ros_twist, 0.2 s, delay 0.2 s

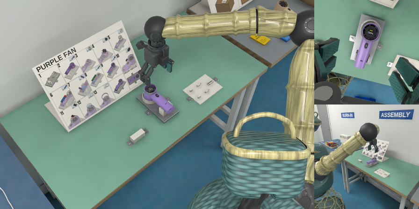R 693 -70 191, 0 1 -100, 27 -96 -1, 100. Base. Camera -123 335 1189, 54 -27 -79, -44 -90 0

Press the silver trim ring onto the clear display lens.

twist: {linear: {x: 0.000, y: 0.000, z: 0.000}, angular: {x: 0.00, y: 0.00, z: 0.00}}
gripper: {position: 0.100}
cmd_vel: {linear: {x: 0.000, y: 0.000}, angular: {z: 0.00}}
